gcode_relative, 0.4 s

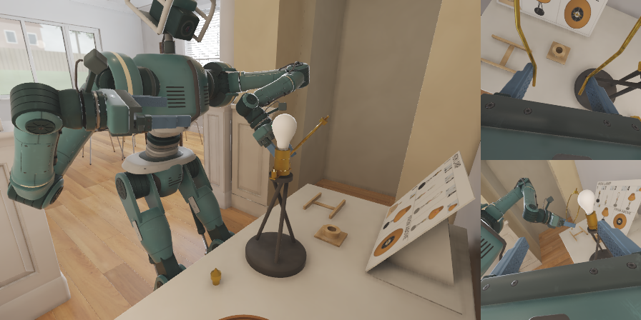R 364 -253 409, 25 97 -7, 94 -25 -21, 110. L 440 114 242, 67 15 -72, 18 -98 -4, 80. Base. Camera 786 -557 473, -59 74 -31, 78 63 2

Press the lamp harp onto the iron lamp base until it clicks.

T2 G91 G1 X-4.6 Y-61.7 Z39.2 A2.0 B-18.0 C-3.5 S72.0
